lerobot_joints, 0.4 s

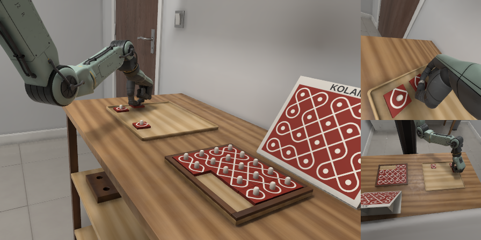R joints -28 24 83 -6 -71 10, 668 310 22, 0 0 -100, 95 31 0, 0, tips 22 42 128, 24 69 130, 8 53 77, -13 50 69. Torso joints 583. Base. Camera 13 -619 340, 66 68 -31, 73 -68 7
{"j1.pos": -28.0, "j2.pos": 24.5, "j3.pos": 83.2, "j4.pos": -6.4, "j5.pos": -71.0, "j6.pos": 10.2, "grip.pos": 0, "thumb_x.pos": 21.8, "thumb_y.pos": 42.4, "thumb_z.pos": 127.8, "index_x.pos": 24.5, "index_y.pos": 68.6, "index_z.pos": 129.7, "middle_x.pos": 8.3, "middle_y.pos": 52.8, "middle_z.pos": 77.3, "ring_x.pos": -13.4, "ring_y.pos": 49.9, "ring_z.pos": 69.1, "t1.pos": 583.4, "forward.pos": 0.0, "left.pos": 0.0, "turn_left.pos": 0.0}

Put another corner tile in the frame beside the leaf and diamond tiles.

{"j1.pos": -24.0, "j2.pos": 21.1, "j3.pos": 95.5, "j4.pos": -3.3, "j5.pos": -79.6, "j6.pos": 5.0, "grip.pos": 0, "thumb_x.pos": 22.4, "thumb_y.pos": 47.1, "thumb_z.pos": 125.9, "index_x.pos": 24.7, "index_y.pos": 64.0, "index_z.pos": 127.6, "middle_x.pos": 8.3, "middle_y.pos": 53.2, "middle_z.pos": 76.7, "ring_x.pos": -13.4, "ring_y.pos": 50.7, "ring_z.pos": 67.4, "t1.pos": 583.4, "forward.pos": 0.0, "left.pos": 0.0, "turn_left.pos": 0.0}
